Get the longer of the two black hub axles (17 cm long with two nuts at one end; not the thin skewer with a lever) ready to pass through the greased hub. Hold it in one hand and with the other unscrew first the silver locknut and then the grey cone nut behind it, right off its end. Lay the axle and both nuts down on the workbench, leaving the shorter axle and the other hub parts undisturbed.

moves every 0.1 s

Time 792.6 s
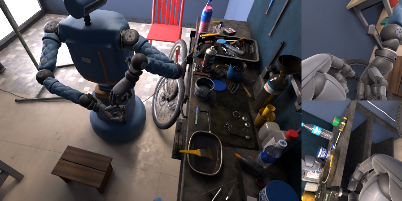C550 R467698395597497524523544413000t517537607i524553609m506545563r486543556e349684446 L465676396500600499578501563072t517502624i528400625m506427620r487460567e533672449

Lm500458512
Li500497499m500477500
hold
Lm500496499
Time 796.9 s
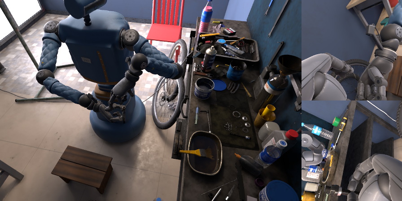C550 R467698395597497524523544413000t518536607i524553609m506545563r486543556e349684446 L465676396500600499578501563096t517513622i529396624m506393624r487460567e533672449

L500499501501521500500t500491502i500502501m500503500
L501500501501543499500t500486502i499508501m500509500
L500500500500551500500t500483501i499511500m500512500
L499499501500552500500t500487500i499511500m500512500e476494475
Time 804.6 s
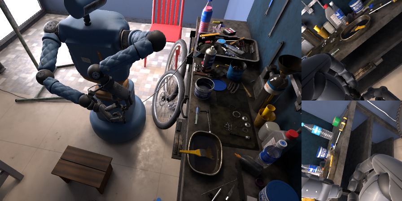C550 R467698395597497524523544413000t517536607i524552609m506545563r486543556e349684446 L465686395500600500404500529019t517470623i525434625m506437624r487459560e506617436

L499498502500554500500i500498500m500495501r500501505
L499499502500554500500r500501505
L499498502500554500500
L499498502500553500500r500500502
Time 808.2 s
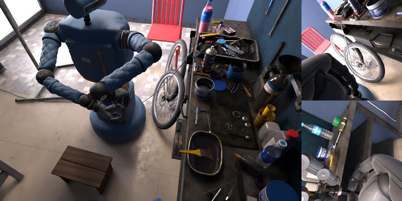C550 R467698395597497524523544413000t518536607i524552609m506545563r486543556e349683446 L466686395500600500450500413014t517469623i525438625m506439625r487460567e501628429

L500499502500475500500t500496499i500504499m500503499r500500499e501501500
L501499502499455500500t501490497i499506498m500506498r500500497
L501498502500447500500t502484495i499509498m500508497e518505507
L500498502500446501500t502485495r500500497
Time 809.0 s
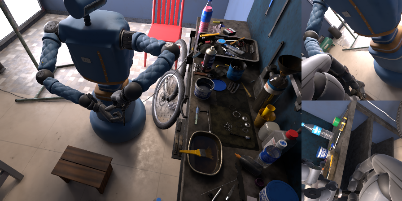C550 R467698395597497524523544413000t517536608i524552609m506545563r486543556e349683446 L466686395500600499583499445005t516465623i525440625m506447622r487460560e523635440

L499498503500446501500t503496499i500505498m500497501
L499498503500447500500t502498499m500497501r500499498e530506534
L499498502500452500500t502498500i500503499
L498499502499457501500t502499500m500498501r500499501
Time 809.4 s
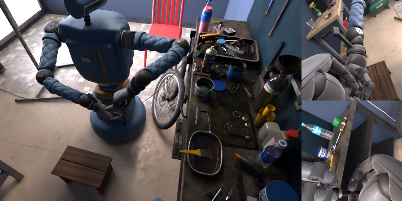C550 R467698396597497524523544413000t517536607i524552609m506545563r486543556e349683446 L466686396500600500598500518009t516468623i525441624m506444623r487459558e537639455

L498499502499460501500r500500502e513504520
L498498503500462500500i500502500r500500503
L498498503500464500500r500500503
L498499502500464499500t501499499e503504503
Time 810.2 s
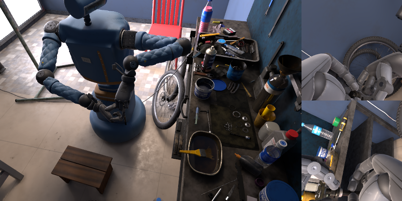C550 R467698395597497524523544413000t517536607i524552609m506545563r486543556e349684446 L465686396499600501521499598011t517469623i525440624m506442624r487460564e541641460

L498498501499455499500t501490498i500505499m500504499r500499498
L498498501499452499500t501488497i499506498m500506498r500500497
L499498500500449499500
L499498500500447499500t501491498m500505498r500500497e456476464
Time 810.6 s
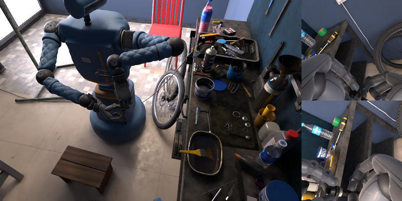C550 R467698395597497524523544413000t517536607i524552609m506545563r486543556e349684446 L465686395498600500449499586009t516467623i525441624m506442624r487460561e529632447

L499498500500446499500t501493498i500504499m500504498
L499498501500446499500t501494499m500503499r500499497e454478474
L499499501501446499500t501495499i500503500m500502499e453474481
L500498500501446499500t501496499r500499499e457478486
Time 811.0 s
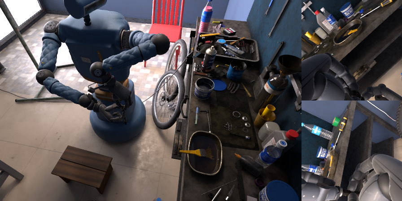C550 R467698395597497524523544413000t517536607i524552609m506545563r486543556e349684446 L465686395498600500405498530009t517467623i525441625m506442624r487459558e510622436

L500498501500451499500t501497499i500502499r500499501e465486489
L499498501500471498500t501498499i500502499m500501499r500500502
L499498501500491499500t501499500m500501500r500501503
Lr500501503
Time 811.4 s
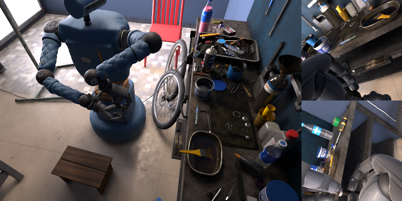C550 R467698395597496524523544413000t517536607i524552609m506545563r486543556e349683446 L465686395500600500401499484011t517468623i525440625m506442624r487459560e501618433

Lt500496499i500503499m500503499
Lt500496499i500502499m500502499
Lt500499500i500501500m500500499r500500499
Lt500501500i500499500m500499500
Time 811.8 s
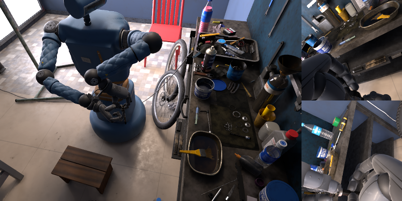C550 R467698395597497524523544413000t517536607i524552609m506545563r486543556e349683446 L465686395500600500401499484011t517468624i525440625m506442624r487459561e501618433

L499498502500500499500t500502500i500498500m500498500
L499498502500505499500t500503500i500498500m500498500
L499499501500525500500t500503500i500497500m500497500
L499499501500545500500t500505500i501494500m500493500r500500501e520497512
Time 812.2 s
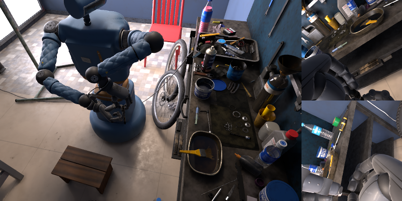C550 R467698395597497524523544413000t517536608i524552609m506545563r486543556e349683446 L465686395500600500401500510017t517471624i525437625m506439624r487459560e503618434

L499498502500553500500t500503500r500500503
L499497503500554500500i500497500r500501505
L499498502500554500500
L499498502500554500500r500500503
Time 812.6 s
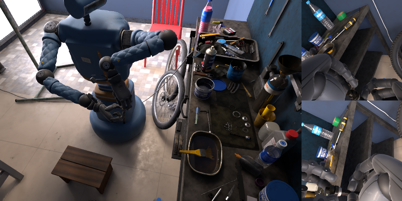C550 R467698395597497524523544413000t517536608i524552609m506545563r486543556e349683446 L465686395500600500441500580024t517473623i525433625m506433624r487460565e519621444

L500499502500553500500r500500502
L500498502499551500500
L500498502499547500500
L500498502500543500500
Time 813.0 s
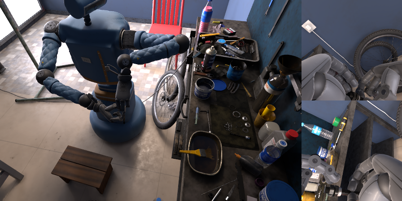C550 R467698395597497524523544413000t517536608i524552609m506545563r486543556e349683446 L465686396500600500512500599024t517474623i525433625m506433624r487460567e537634456

L500499502500541500500
L501499501500539500500
L501499501500538500500
L500498501500537500500
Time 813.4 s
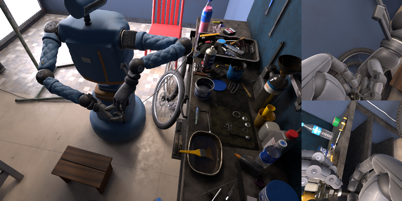C550 R467698395597497524523544413000t517536608i524552609m506545563r486543556e349683446 L465686396500600500560500580024t517474623i525433625m506433624r487460567e542642462

L500498501500537499500
L500499501499538499500e495505487
L500499502500539500500
L500499502500542500500
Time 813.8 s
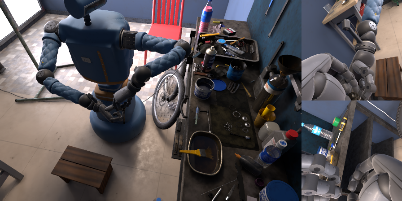C550 R467698395597497524523544413000t517536608i524552609m506545563r486543556e349683446 L466686396500600500594500535024t517474623i525433625m506433624r487460567e540644458

L500498501499544500500
R499498503 L500499501500549499500
L499499501500553499500
L499498500500554500500e463494462
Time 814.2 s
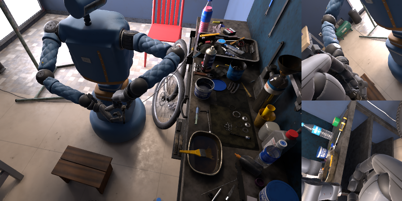C550 R467698395597497524523544413000t517536608i524552609m506545563r486543556e349683446 L466686396500600500588500453024t517474623i525433625m506433624r487460567e530643445

L499498501500554500500
L499498501499554499500e460494469
L500499501499554499500
L500499501499551499500e465495478
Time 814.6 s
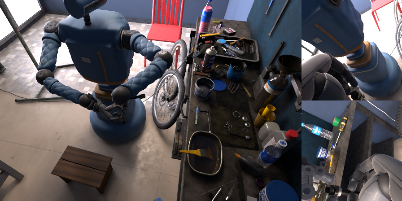C550 R467698395597497524523544413000t517536608i524552609m506545563r486543556e349683446 L466686395499600500535500406024t517474624i525433625m506433624r487460567e515641432

L499499501499549498500e467479486
L499498500499550498500e467466492
L499497501499551499500e470466497
L500498501500535499500
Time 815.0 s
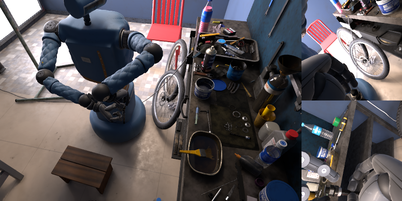C550 R467698396597497524523544413000t517536608i524552609m506545563r486543556e349683446 L466686395500600499461499408024t517474623i525433625m506433624r487460567e502629429

L500499501500514500500e492494499
hold
hold
hold
hold
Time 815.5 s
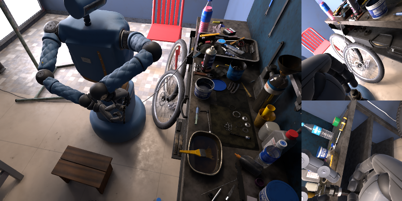C550 R467698396597497524523544413000t517536608i524552609m506545563r486543556e349683446 L466686395500600500449500414024t517474623i525433625m506433624r487460567e501627429

L499498501500499499500t500496500i500505500m500504500
Lt500495500m500505500
Li499506500
L499499502500496500500t500496500i500504500m500504500
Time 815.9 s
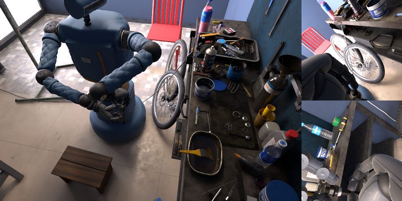C550 R467698395597497524523544413000t517536608i524552609m506545563r486543556e349683446 L466686395501600500450500413016t517469624i525437625m506437624r487460567e501627429

L500499502500477500500t500497499i500502499m500501499
L500499502499456500500t501490497i500505498m500504498r500500498e511507502
L501499502500447500500t502485495i499508497m500506497r500500497e517504507
L500498502500446501500t502485495i499509497m500507497
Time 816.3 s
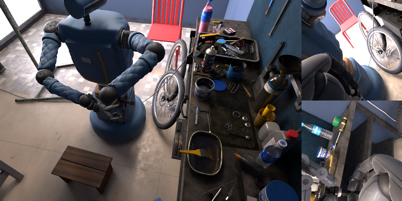C550 R467698395597497524523544413000t517536608i524552609m506545563r486543556e349683446 L466686395501600500504500400009t517465622i525439624m506442623r487460565e506628431

L499498502500446500500t502485495i499510497r500500497e533514514
L499497503500446500500i499511497r500500497e540519520
L500498503499446500500i499510497m500502500e541521523
L500498503499446500500t503487496r500500497
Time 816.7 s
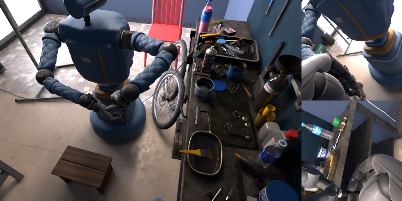C550 R467698395597497524523544413000t517536608i524552609m506545563r486543556e349683446 L466686395501600500569499428007t516465622i525440624m506444622r487460562e523635440

L499498503500446500500t503488496i499508497
L498498503500447500500t503490497i499507498m500501500r500500497e530507533
L498498502499452500500t503492498i500506498m500499500r500499498
L498498502499456500500t502493498r500499498e518502526
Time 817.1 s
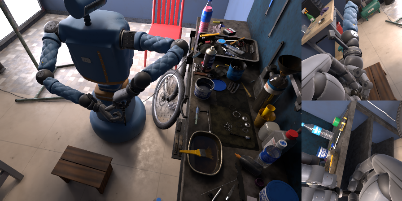C550 R467698396597497524523544413000t517536608i524552609m506545563r486543556e348683446 L466686396501600501600499501007t516465623i525440625m506444623r487460559e537639454

L498498502499459500500t502495499i500505499
L498498502499462500500r500499499
L499499502499464500500
L499499502499464500500t502495499m500500501r500499499e504507504
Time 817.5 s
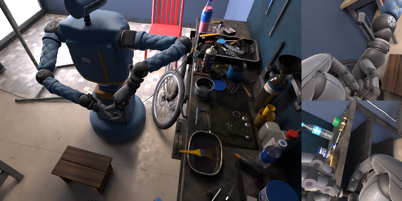C550 R467698396597497524523544413000t517536608i524552609m506545563r486543556e348684446 L466686396500600500577500564009t516466623i525440625m506443623r487458557e542640462

L498498502500464500500r500499499
L498499501500463499500r500499500e496499491
L498499501499461499500t502496499i500504499r500500501
L499499501500458499500t502497499i500503499m500499500r500501502
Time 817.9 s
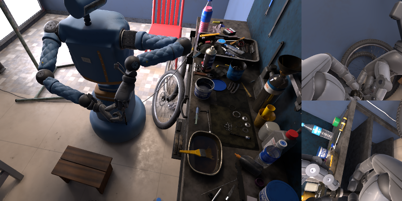C550 R467698395597496524523544413000t516536607i524552609m506545563r486543556e349684446 L465686396499600500530500595009t517467623i525440625m506443624r486457557e541641460

L499498501500455499500t501498499r500501503
L498498501500452499500r500501503
L498498500500449498500r500501503
L499499500500447498500t502494499i500504499m500501500r500500501
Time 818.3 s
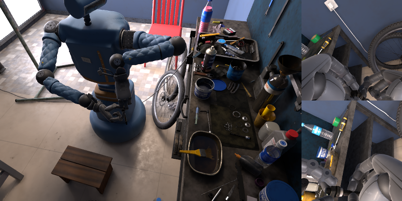C550 R467698396597496524523544413000t517536607i524552609m506545563r486543556e349684446 L465686396499600501459499591010t517467623i525440625m506442624r487459560e529631447

L499499500499446498500t502492499i500505499r500499499e455480467
L499498501500446498500t502492498m500502499r500499498e454476474
L499498501500446499500i499506498r500499497e452473481
L500498501500445499500t501496499i500506498m500501500e458480485
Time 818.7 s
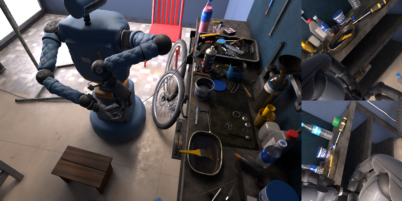C550 R467698396597496524523544413000t517536608i524552609m506545563r486543556e349683446 L465686395499600500405499532008t517465623i525439625m506443623r487458559e510621436

L500498500500449499500t501498500i500505499m500500501r500500499e462486488
L500498500500469499500m500499501r500501501
L499498501500490499500i500504499r500501502
Lt501498500r500501503
